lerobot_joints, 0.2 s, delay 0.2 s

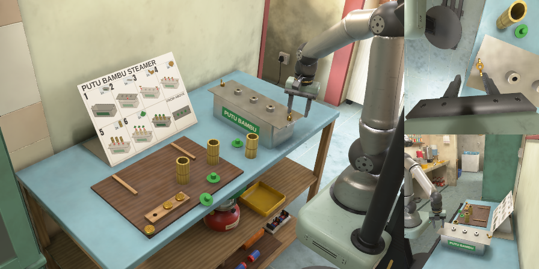R joints -10 2 -32 128 2 50 46, 363 -130 145, 0 0 -100, 94 35 0, 50. Torso joints 423. Camera -256 1012 896, 57 -59 -57, -71 -70 2
{"j1.pos": -9.5, "j2.pos": 2.1, "j3.pos": -32.2, "j4.pos": 128.4, "j5.pos": 1.7, "j6.pos": 50.0, "j7.pos": 45.9, "grip.pos": 46, "t1.pos": 422.8}

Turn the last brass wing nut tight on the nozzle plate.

{"j1.pos": -9.3, "j2.pos": -3.8, "j3.pos": -31.8, "j4.pos": 133.9, "j5.pos": -2.5, "j6.pos": 49.2, "j7.pos": 43.3, "grip.pos": 45, "t1.pos": 422.9}
